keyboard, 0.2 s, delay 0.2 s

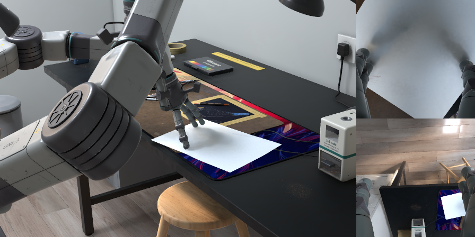R -75 360 1051, 0 100 0, -50 0 87, 126, tips 0 -75 146, 12 74 147, -12 74 147. L 13 651 1536, 39 92 -7, -25 4 -97, 126, tips 0 75 145, 12 -74 147, -12 -73 147. Camera 674, -1 37 93, 100 4 0

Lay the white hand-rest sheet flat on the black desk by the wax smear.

L> d20 s39 k1 e4 l2
